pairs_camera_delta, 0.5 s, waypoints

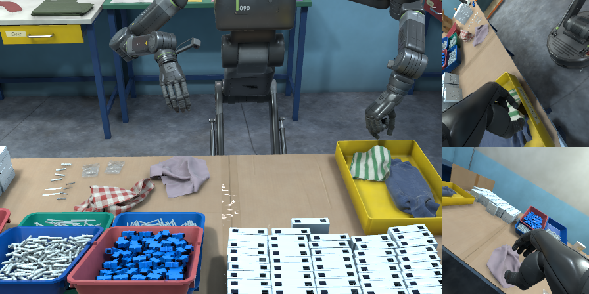R -107 -125 1408, 24 94 24, 15 21 -97, 44, tips 14 18 124, 21 76 125, 4 76 125, -13 77 121, -28 79 109. L 486 -41 1399, 31 85 42, 95 -30 -10, 11, tips 15 -28 124, 15 -65 125, 6 -43 74, -10 -40 66, -22 -39 60. Base. Camera 808, -1 -85 -53

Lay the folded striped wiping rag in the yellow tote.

R: position x=+0 y=+0 z=+0 grip=+1 thumb thumb_x=+0 thumb_y=+0 thumb_z=+0 index index_x=+0 index_y=+0 index_z=+0 middle middle_x=+0 middle_y=+0 middle_z=+0 ring ring_x=+0 ring_y=+0 ring_z=+0 little little_x=+0 little_y=+0 little_z=+0 | L: position x=-25 y=-44 z=-22 rotation rx=-0.2 ry=-13.3 rz=+2.5 thumb thumb_x=+0 thumb_y=+0 thumb_z=+0 index index_x=+0 index_y=-1 index_z=+0 middle middle_x=+0 middle_y=+0 middle_z=-1 ring ring_x=+0 ring_y=+0 ring_z=+0 little little_x=+0 little_y=+0 little_z=+0 | base forward=+0 left=+0 turn_left=+0.0
